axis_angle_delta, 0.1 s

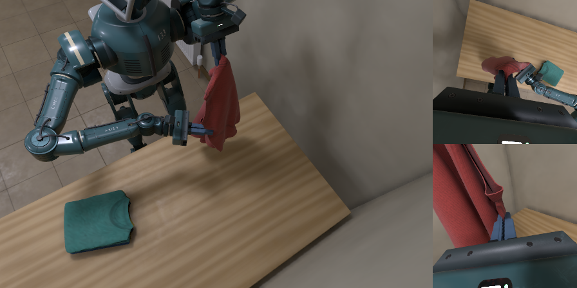R 473 48 1140, 55 83 -8, 84 -55 -1, 3. L 409 104 1386, 42 -1 -91, 1 -100 1, 4. Base. Camera 846 -243 2010, -33 29 -90, 53 85 8

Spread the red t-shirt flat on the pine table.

right position: 0.0 0.0 0.0; rotation: -0.09 1.00 0.00 0.2; gripper: 0.0
left position: 0.0 0.0 0.1; rotation: 0.62 -0.77 0.11 0.1; gripper: 0.6
base: 0.0 0.0 0.0
